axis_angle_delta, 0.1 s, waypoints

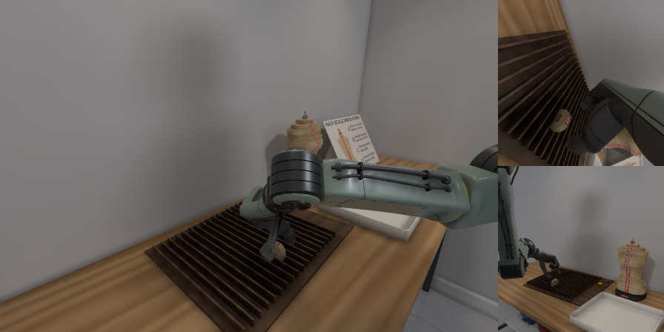R 522 141 96, -7 -57 -82, 99 -12 0, 45, tips 19 12 149, 20 100 150, 8 52 90, -13 48 80. Camera 285 552 416, 57 -76 -31, -81 -59 -2

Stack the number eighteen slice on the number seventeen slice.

position: 0.0 0.2 -1.8; rotation: 0.49 0.72 0.49 0.3; gripper: 4.5; thumb: 0.0 0.0 0.0; index: 0.0 0.0 0.0; middle: 0.0 0.0 0.1; ring: 0.0 0.0 0.0
